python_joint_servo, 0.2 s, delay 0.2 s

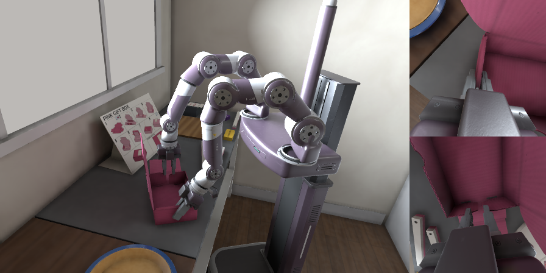R joints -11 38 40 77 5 25 -85, 460 -106 875, 0 3 -100, 100 2 0, 27. L joints -14 45 41 100 15 -40 1, 457 125 838, 56 3 -83, 3 -100 -1, 14. Torso joints 781. Base. Camera 571 875 1529, -23 -87 -44, -97 23 7
right.servo_j([-0.186, 0.667, 0.693, 1.341, 0.080, 0.434, -1.480])
right.gripper.move(0.027)
left.servo_j([-0.249, 0.780, 0.713, 1.749, 0.258, -0.695, 0.022])
left.gripper.move(0.014)
torso.move(0.781)
base.move(0.000, 0.000, 0.000)

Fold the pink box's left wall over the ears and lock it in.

right.servo_j([-0.185, 0.688, 0.694, 1.327, 0.079, 0.429, -1.482])
right.gripper.move(0.028)
left.servo_j([-0.261, 0.806, 0.709, 1.729, 0.292, -0.696, -0.003])
left.gripper.move(0.013)
torso.move(0.780)
